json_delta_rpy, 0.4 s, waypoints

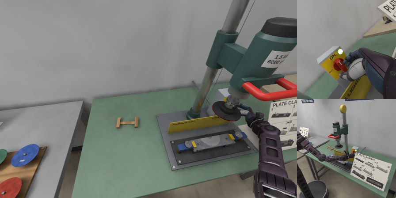R 556 -533 162, 79 54 -31, 56 -83 0, 24, tips 13 21 104, 20 58 105, 5 58 105, -8 34 56, -18 32 50. Base. Camera 133 -10 668, 72 -6 -69, -8 -100 0

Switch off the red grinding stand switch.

{"arm": {"position": {"x": 10.1, "y": 1.2, "z": 0.0}, "rotation": {"roll": -0.1, "pitch": 0.1, "yaw": -0.1}, "grip": 0.19, "thumb": {"thumb_x": 0.0, "thumb_y": 3.9, "thumb_z": 0.0}, "index": {"index_x": 0.0, "index_y": -0.4, "index_z": 0.0}, "middle": {"middle_x": 0.0, "middle_y": -5.2, "middle_z": 0.0}, "ring": {"ring_x": 0.0, "ring_y": 0.0, "ring_z": 0.7}, "little": {"little_x": 0.4, "little_y": 0.1, "little_z": -0.4}}, "base": {"forward": 0.0, "left": -0.2, "turn_left": 0.0}}
